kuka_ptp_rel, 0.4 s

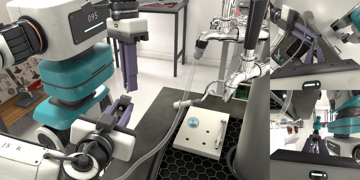R joints 100 71 -122 95 -5 79 82, 364 -193 1053, -26 95 -18, -95 -22 22, 26. L joints 102 -9 -73 82 94 -96 150, 370 -159 1102, 9 -17 -98, -84 52 -17, 13. Torso joints 377. Base. Camera 652 -597 1417, -44 72 -54, 87 48 -7

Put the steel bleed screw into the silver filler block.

R: GRIP(0.0)
L: PTP_REL {A1 -0.44, A2 -0.01, A3 -0.08, A4 0.25, A5 -0.34, A6 0.59, A7 0.29}
L: GRIP(0.4)
